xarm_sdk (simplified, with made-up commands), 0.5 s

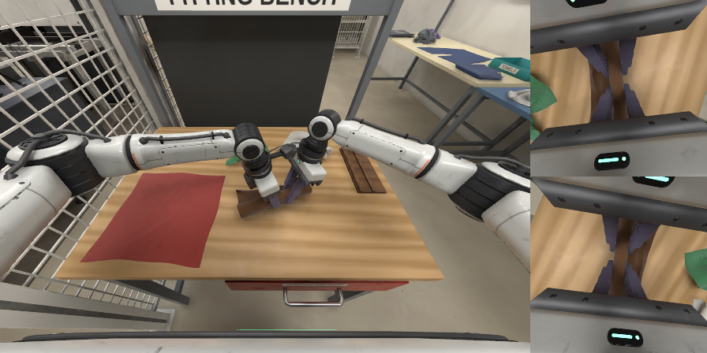R 483 -73 892, -8 24 -97, 94 33 0, 27. L 466 -28 891, 9 -25 -96, -94 -34 0, 27. Base. Head 0 49. Camera 149 0 1368, 66 0 -75, 0 -100 0
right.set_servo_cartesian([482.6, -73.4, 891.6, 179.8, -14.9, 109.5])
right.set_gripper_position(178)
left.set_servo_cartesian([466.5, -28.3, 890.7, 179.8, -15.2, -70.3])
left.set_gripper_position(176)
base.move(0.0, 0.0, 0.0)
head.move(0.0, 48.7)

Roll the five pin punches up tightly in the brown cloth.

right.set_servo_cartesian([481.7, -73.4, 922.3, 179.9, -14.8, 109.6])
right.set_gripper_position(113)
left.set_servo_cartesian([466.4, -28.4, 921.3, 179.8, -15.1, -70.1])
left.set_gripper_position(112)
base.move(-0.1, 0.0, 0.0)
head.move(0.0, 48.6)
